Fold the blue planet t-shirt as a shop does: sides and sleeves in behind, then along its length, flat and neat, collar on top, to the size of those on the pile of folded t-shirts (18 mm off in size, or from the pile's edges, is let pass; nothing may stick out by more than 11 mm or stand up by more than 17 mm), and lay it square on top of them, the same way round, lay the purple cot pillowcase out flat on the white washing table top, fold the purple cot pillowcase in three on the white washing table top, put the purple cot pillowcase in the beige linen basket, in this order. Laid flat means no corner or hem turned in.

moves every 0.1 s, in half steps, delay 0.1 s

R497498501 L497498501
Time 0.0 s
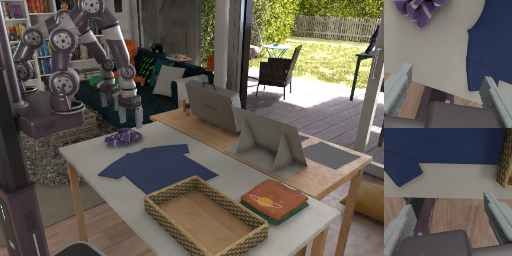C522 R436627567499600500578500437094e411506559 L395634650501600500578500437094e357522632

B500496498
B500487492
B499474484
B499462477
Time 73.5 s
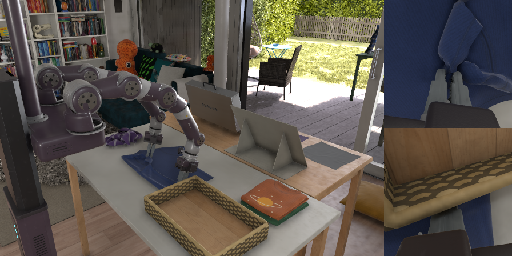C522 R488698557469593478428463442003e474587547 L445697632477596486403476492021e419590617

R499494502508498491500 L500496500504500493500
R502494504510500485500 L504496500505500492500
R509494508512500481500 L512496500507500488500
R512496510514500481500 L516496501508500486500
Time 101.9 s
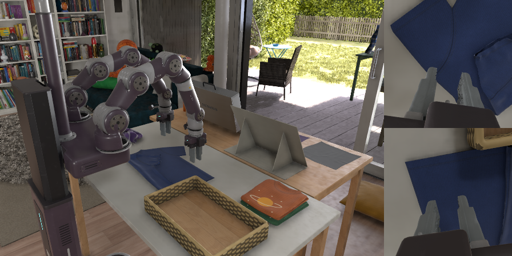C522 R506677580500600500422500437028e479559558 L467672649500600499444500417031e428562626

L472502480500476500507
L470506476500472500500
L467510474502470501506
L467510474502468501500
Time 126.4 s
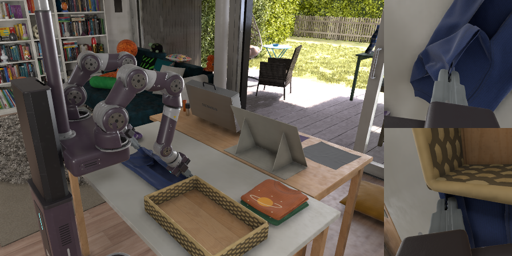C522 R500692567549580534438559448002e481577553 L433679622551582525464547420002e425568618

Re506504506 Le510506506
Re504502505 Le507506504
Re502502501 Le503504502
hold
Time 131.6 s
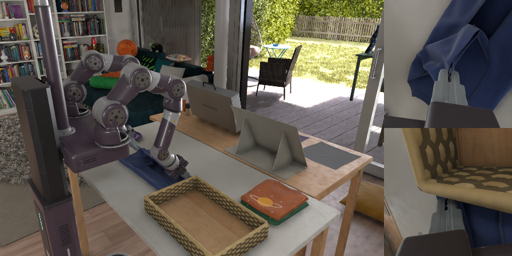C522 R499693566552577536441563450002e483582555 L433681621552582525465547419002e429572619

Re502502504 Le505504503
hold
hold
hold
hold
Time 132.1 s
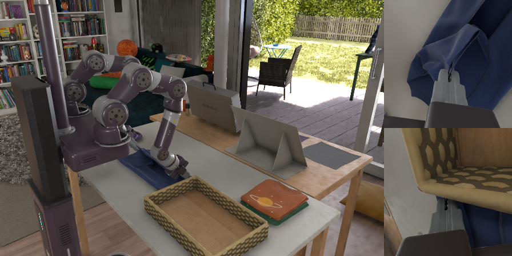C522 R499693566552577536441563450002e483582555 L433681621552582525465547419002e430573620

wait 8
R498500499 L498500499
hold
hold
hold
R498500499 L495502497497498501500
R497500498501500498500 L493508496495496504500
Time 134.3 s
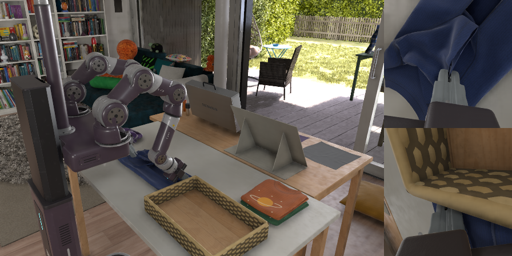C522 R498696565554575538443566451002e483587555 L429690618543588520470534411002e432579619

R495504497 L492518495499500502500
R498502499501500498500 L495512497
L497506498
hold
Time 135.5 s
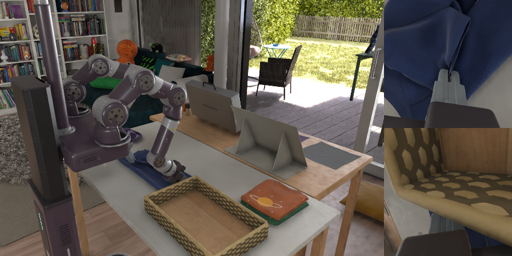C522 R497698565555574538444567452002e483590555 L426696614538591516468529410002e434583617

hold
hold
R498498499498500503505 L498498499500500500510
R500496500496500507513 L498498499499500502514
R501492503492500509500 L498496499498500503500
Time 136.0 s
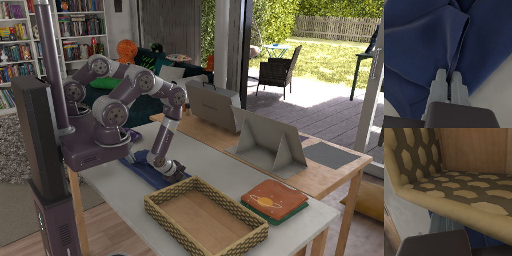C522 R497698565554575538443566451005e483589555 L426696614537591516468529410012e434583617

R499492502490500512505 L498496499498500503506
R497494498489500517500 L498498499499500506500
R497496498488500519500 L497498498496500510500
R496498495486500519500 L495498492495500511500
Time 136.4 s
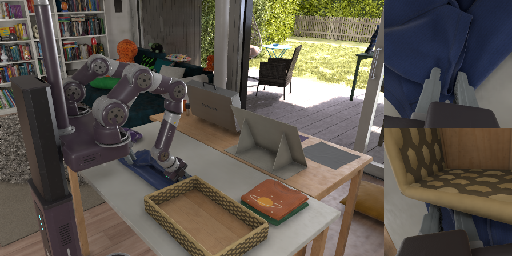C522 R497697565546582533437557447020e484583555 L426696614534593514467526410022e434581617

R495498497486500519500 L496498491494500513500
R493498496487500518500 L495498490493500512500
R493498496487500518500 L493498489493500512500
R493500496488500519500 L495498490494500513500
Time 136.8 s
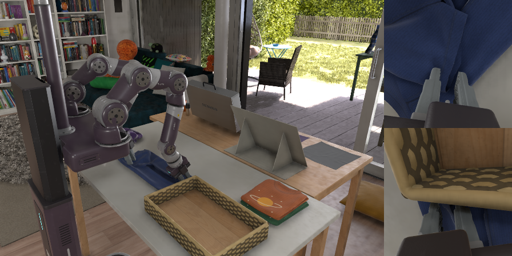C522 R496697564533592522429540441020e484575556 L425696612525596509464518408022e435576616

R493500496487500520500 L495500490494500513500
R494502494486500519500 L495502490494500513500
R494504494487500518500 L494504491495500511500
R493504496487500518500 L495506492495500511500
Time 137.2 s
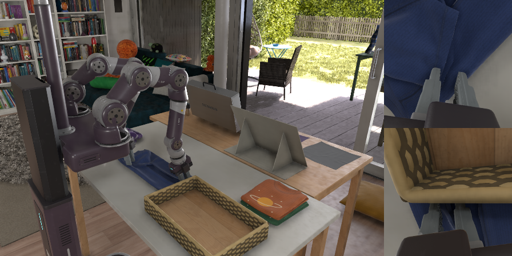C522 R495697563520597514425525439020e485572556 L424696610516599506463511408022e436574614

R495506497487500518500 L497508493495500511500
R493508496488500519500 L496508495495500511500
R495508497490500515500 L498508496496500510500
R497508498493500512500 L498508496497500508500
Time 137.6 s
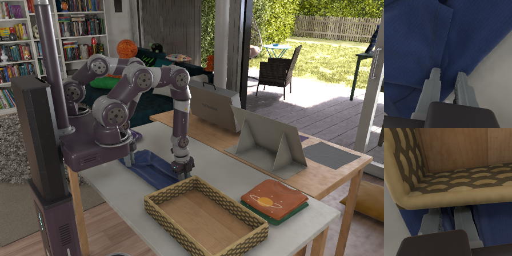C522 R494699562507600505423508437020e486573557 L424698609507600502462505407022e437575613

R497506498495500508500 L497508498
R498502499 L498504499499500502500
hold
hold
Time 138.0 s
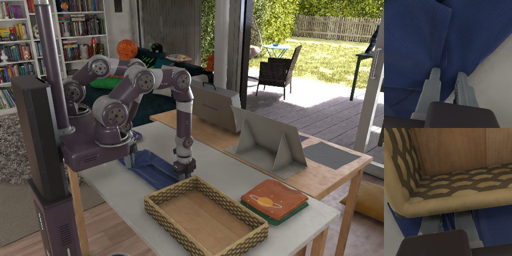C522 R494701562500600500422500437020e487574557 L424700608503600501462502407022e438576613

hold
hold
R497490501 L498488499
R498480499e489484495 L498474499
R498468499e483474489 L500462500
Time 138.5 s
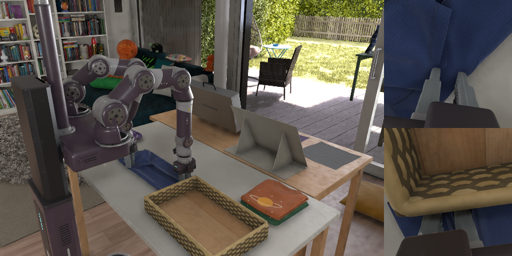C522 R494700562500600500422500437020e487573557 L424699608503600501462502407022e437574613

R498460499 L501454503500502500500
R496454502 L500452507500510500500
R494452506499500502504 L500452512499520502503
R485454509 L500452519499524502500
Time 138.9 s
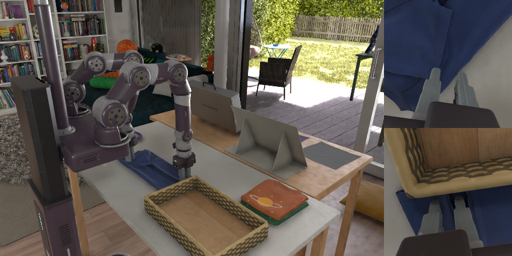C522 R494692562501600501422501437020e484566555 L424689609504600501459502409022e434564613

R479454515 L497456527501526503500
R473454521 L496458537501526503500
R468456525500500500503 L494460543499524502503
R461458528 L493462552499524502500
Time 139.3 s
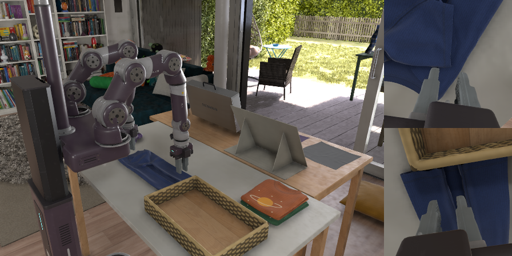C522 R489681566500600500422500437027e476554557 L424678616502600500441501420028e424551619

R457460532 L492466559501526503500
R455464533 L492472559501524503500
R459470531500500500503 L493478557502520501500
R467478526 L494484548502516501500
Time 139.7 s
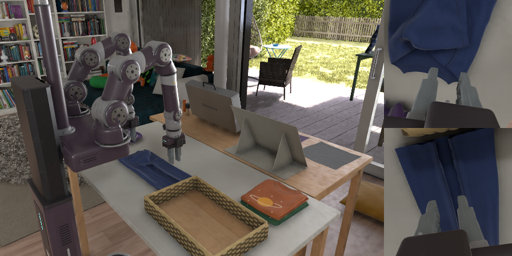C522 R481673572500600500422500437027e468549559 L422672627501600500428500431028e417546625

R474484519 L498488537500512500500
R486492508 L502494520
hold
Re500502500 L501496498500500500500e506498506
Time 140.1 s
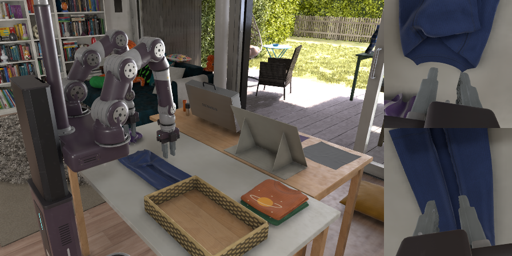C522 R476670577501600500423500437030e463546561 L421670635500600500422500437028e414544630

R498498499
R498498499 L500498500
R499500497500500500505 L501500498500500500507
R500502496 L509504489
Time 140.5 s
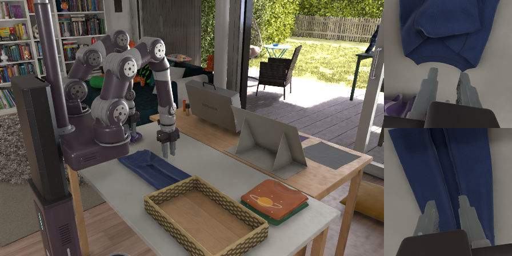C522 R476670576500600500423500437030e463546561 L421670636500600500422500437028e415544630

R503508492500500500516 L520510479500500500510
R507516488 L529516469
R508522486500500500513 L536522461500498500514
R508526484500498500500 L540530459
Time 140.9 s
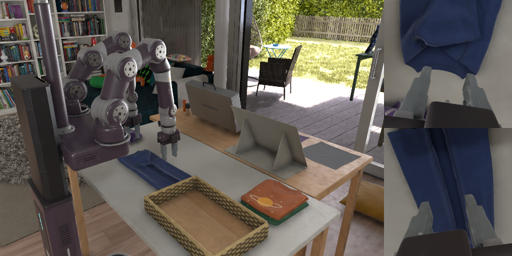C522 R476672575500600500423500437046e464548561 L426672632500600500422500437045e420546627

R508532484500498500513 L540536459501498498513
R507538485 L535538463
R506540490501498498513 L529538469500498500513
R504540490 L522540476
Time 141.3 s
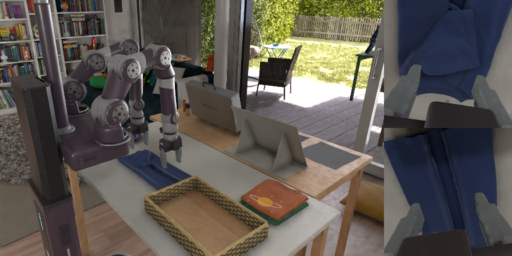C522 R479681572500600499423499436085e470556562 L436681622500600500423500436085e432556619

R503542492501498498509 L516544482501500498509
R502544497 L509544489501500498500
R499546497500500500500 L501544494
R498546499 L499544497
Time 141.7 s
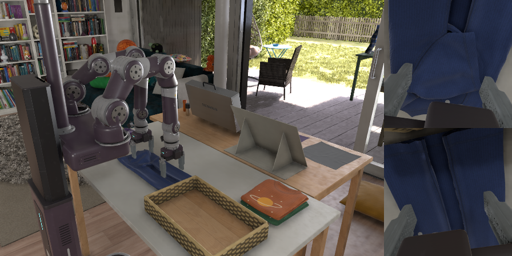C522 R480689571500600500424500435094e472563563 L439690619500600500424500436094e436563618

R498544499 L498540499
R498536499 L498532499
R498526499 L498522499
R498512499 L498510499
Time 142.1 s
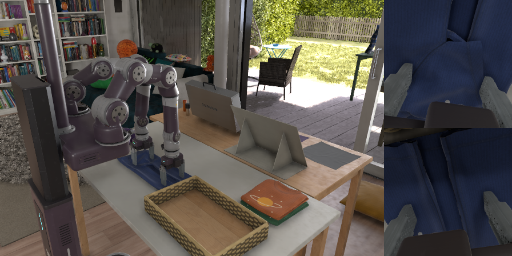C522 R480699571500600499424499435094e473573564 L440699619500600500424500436094e439572618

R498502499
hold
hold
hold
R495502504 L493502503500498500500
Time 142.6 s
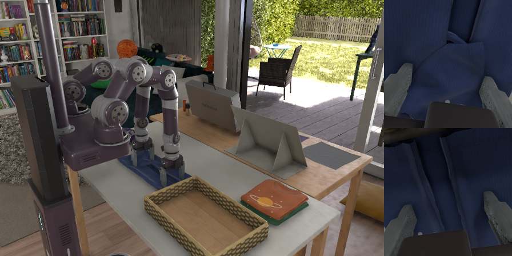C522 R480701571500600500424500435094e472575563 L440700619500600500424500435094e439573618

R491502511500498500500 L489502507
R489502517500496500500 L481502512499496502500
R486502522501494498500 L477502514499494502500
R488502523501494498500 L479504515499494502500
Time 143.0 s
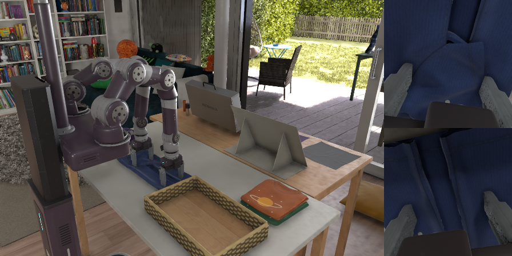C522 R479701573500600499425500434094e471575565 L438700620500600500425501434094e438574620

R492504524500492500500 L480504513499492502500
R500504523502488501500 L482502505500488500500
R503502521502484501500 L486502500500482500500
R506502520501482498500 L485504498499482502500
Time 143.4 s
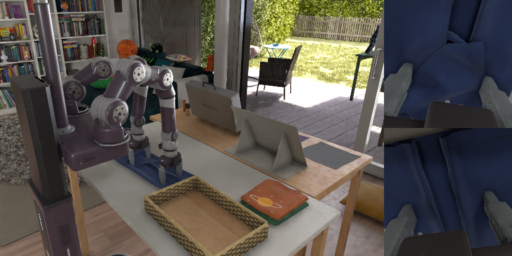C522 R478701578500600499431500428094e470575569 L434700622501600500430501428094e436574624

R506504520501482498500 L483502494499482502500
R508502521503482499500 L480502487499480502500
R511502524502482501500 L481504486499482502500
R513504520500482500500 L482502484499484502500
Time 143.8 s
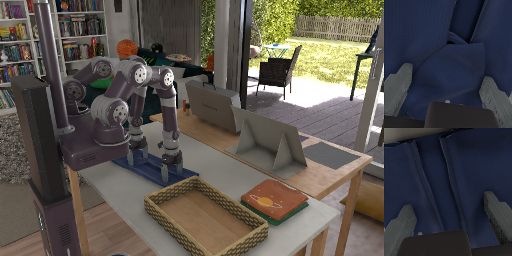C522 R479701582500600500440500420094e470576570 L432700621501600500440501420094e436574624

R513504517501484498500 L482502484499484502500
R509502515501488498500 L485502486499488502500
R507502511501492498500 L489502488499492502500
hold
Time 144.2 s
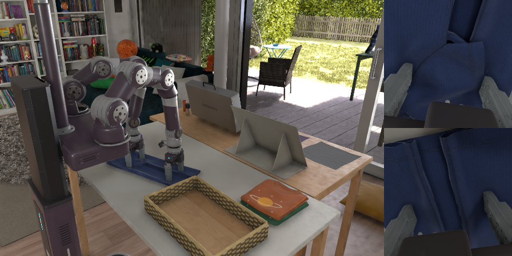C522 R482701586500600499449500414094e470577572 L429700619501600500449501414094e437574623

L495502497499498502500
hold
hold
hold
Re508502510 Le487502494
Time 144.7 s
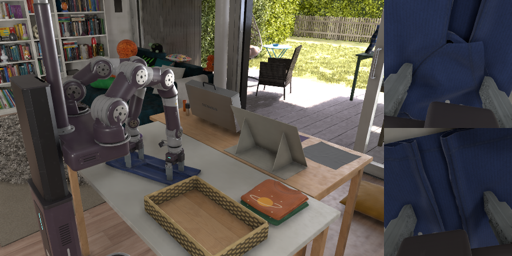C522 R482701586500600500450500413094e470577572 L428700618500600500450500413094e437574622

hold
hold
hold
hold
R501504506500494500500 L494502494500496500500
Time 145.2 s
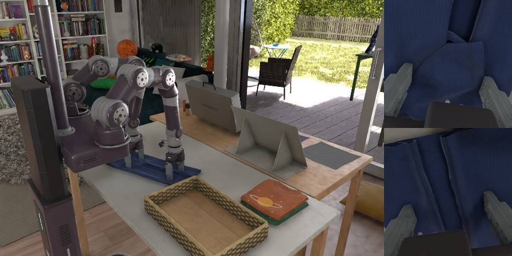C522 R482701586500600500450500413094e471576573 L428700618500600500450500413094e435574621

R503504511500490500500 L490502489500490500500
R505502518503486499500 L488502485499484502500
R508502521503480499500 L487502483499480502500
R508504524500476500500 L485502479499478502500
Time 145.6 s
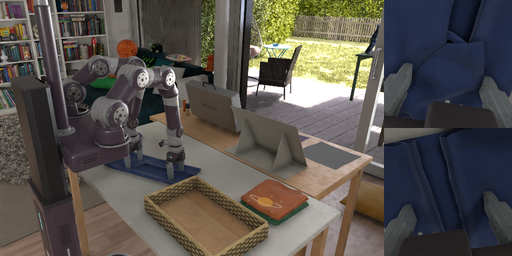C522 R483701589500600500456500410094e471577574 L427700616501600500456501410094e435574620

R506502528500476500500 L484502476499476502500
R504502528501476498500 L485502474500474500500
R504504528501474498500 L488502474500474500500
R502502527500474500500 L488502474497476501500
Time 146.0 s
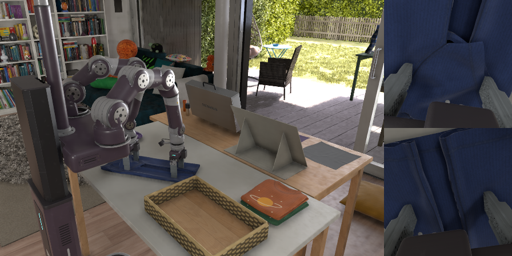C522 R485701594500600500473500404094e471578575 L425700612500600501473501404094e437575616

R502502527502474501500 L488502474497476501500
R501504529503474499500 L491502473500474500500
R499504528501474498500 L492502471500474500500
R497502527500474500500 L493502470499474502500
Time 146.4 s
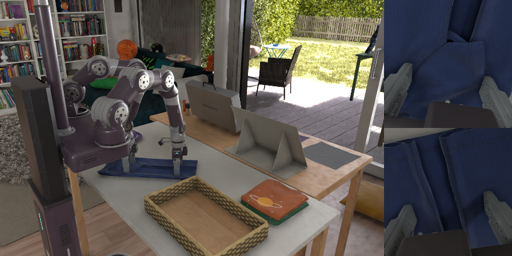C522 R485701600500600500492500400094e470580578 L423700606501600501492501400094e438576610

R496502528502474501500 L496502469499474502500
R495504527503474499500 L497502470500474500500
R491502525501474498500 L499502471498476499500
R490502524500474500500 L499502471498476499500
